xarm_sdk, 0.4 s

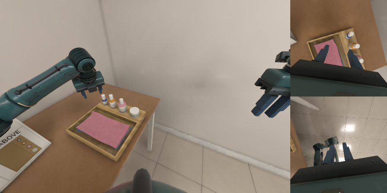R 321 -352 284, 0 1 -100, -18 -98 -1, 26. L 543 247 201, 36 24 -90, 55 -83 0, 61. Base. Camera 116 -2 505, 79 -2 -61, -2 -100 0
right.set_servo_cartesian([321.2, -351.7, 284.3, -179.6, 0.0, -10.1])
right.set_gripper_position(201)
left.set_servo_cartesian([543.2, 246.6, 201.0, -179.8, -26.0, 33.4])
left.set_gripper_position(470)
base.move(0.0, 0.0, 0.0)

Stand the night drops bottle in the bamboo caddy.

finish()
